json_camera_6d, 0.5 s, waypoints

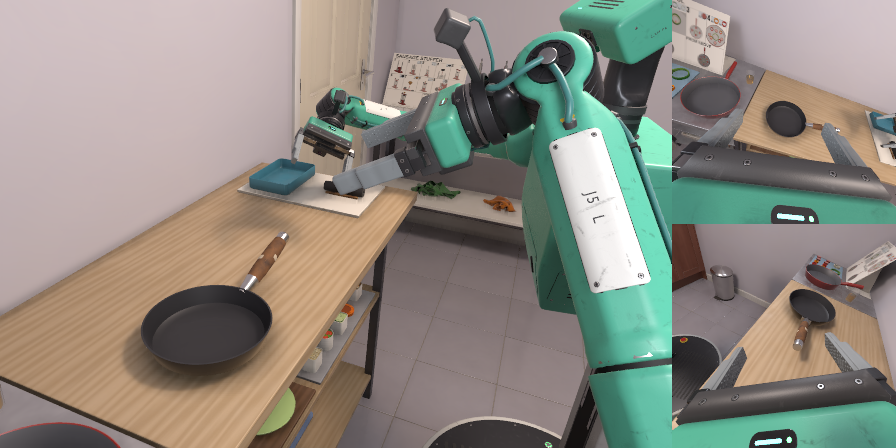R -35 -124 1116, -15 79 -59, -89 -36 -26, 110. L 28 -74 559, -84 26 47, 29 -52 80, 110. Base. Camera 588, 5 -89 -45
{"right": {"position": [-0.035, -0.124, 1.116], "rotation": [0.425, -0.486, -0.763, -0.893, -0.365, -0.264], "gripper": 0.110}, "left": {"position": [0.028, -0.074, 0.559], "rotation": [-0.457, -0.811, -0.365, 0.288, -0.523, 0.802], "gripper": 0.110}, "base": [0.000, 0.000, 0.000]}

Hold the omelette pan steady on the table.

{"right": {"position": [-0.035, -0.125, 1.117], "rotation": [0.425, -0.486, -0.764, -0.893, -0.365, -0.264], "gripper": 0.110}, "left": {"position": [0.029, -0.074, 0.559], "rotation": [-0.457, -0.812, -0.363, 0.288, -0.522, 0.803], "gripper": 0.110}, "base": [0.019, 0.048, 0.000]}
